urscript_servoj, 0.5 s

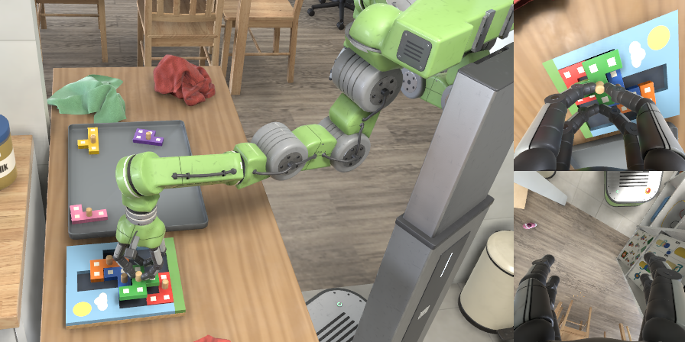R joints 14 -29 95 51 107 163 3, 443 -288 116, 0 0 -100, 0 100 0, 126, tips 18 -74 147, 18 74 147, -18 74 147, -18 -74 147. L joints 77 9 77 16 134 127 -83, 189 693 77, -1 1 -100, 77 64 0, 8, tips 18 12 146, 18 -12 146, -18 -5 145, -18 5 145. Torso joints 753. Base. Camera -515 1166 1051, 52 -58 -63, -67 -73 12
servoj([0.2482, -0.5054, 1.6635, 0.8975, 1.8640, 2.8426, 0.0449]) # right
rq_move(0) # right
set_thumb([0.018, -0.074, 0.147]) # right
set_index([0.018, 0.074, 0.147]) # right
set_middle([-0.018, 0.074, 0.147]) # right
set_ring([-0.018, -0.074, 0.147]) # right
servoj([1.3500, 0.1613, 1.3435, 0.2858, 2.3365, 2.2243, -1.4533]) # left
rq_move(240) # left
set_thumb([0.018, 0.012, 0.146]) # left
set_index([0.018, -0.012, 0.146]) # left
set_middle([-0.018, -0.005, 0.145]) # left
set_ring([-0.018, 0.005, 0.145]) # left
set_torso([0.753])
set_base([0.000, 0.000, 0.0000])

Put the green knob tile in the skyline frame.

servoj([1.3504, 0.1447, 1.2961, 0.3176, 2.3690, 2.1714, -1.4201]) # left
rq_move(255) # left
set_thumb([0.018, -0.005, 0.138]) # left
set_index([0.018, 0.015, 0.133]) # left
set_middle([-0.018, 0.017, 0.132]) # left
set_ring([-0.018, -0.018, 0.132]) # left
set_base([0.000, 0.000, -0.0003])
